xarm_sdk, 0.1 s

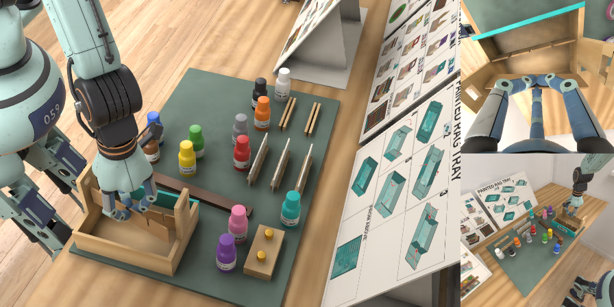R 375 -273 107, 0 -1 -100, 68 -73 1, 2, tips 0 -9 146, 7 3 145, -10 5 146. Base. Camera 676 -772 821, -17 68 -72, 97 26 2
arm.set_servo_cartesian([374.9, -272.7, 106.9, 179.6, 0.2, 43.2])
arm.set_gripper_position(15)
arm.move_thumb(0.0, -8.9, 145.6)
arm.move_index(7.1, 3.4, 144.7)
arm.move_middle(-9.7, 5.0, 146.0)
base.move(0.0, 0.0, 0.0)

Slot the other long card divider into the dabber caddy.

arm.set_servo_cartesian([375.5, -270.1, 91.1, 179.2, 1.5, 42.6])
arm.set_gripper_position(0)
arm.move_thumb(0.0, -5.5, 143.6)
arm.move_index(3.5, 3.1, 142.5)
arm.move_middle(-3.7, 1.0, 142.7)
base.move(0.1, 0.1, 0.0)
